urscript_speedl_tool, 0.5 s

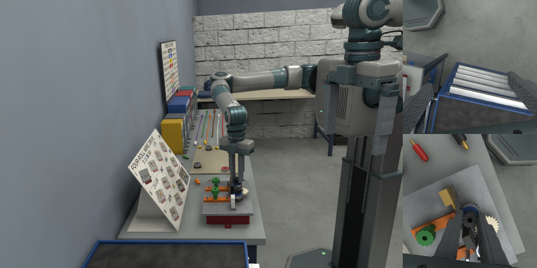R 111 557 1051, 0 100 0, 81 0 -59, 24. L 315 235 602, 0 100 0, 31 0 -95, 128. Base. Camera 684, -2 33 94, 100 5 0

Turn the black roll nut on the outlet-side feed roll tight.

speedl(in_tool([0.000, -0.001, 0.000, 0.00, 0.01, 0.81]), a=5) # right
rq_move(255) # right
speedl(in_tool([0.000, 0.000, 0.000, 0.00, 0.00, 0.00]), a=5) # left
rq_move(0) # left
set_base([0.000, 0.000, 0.000])
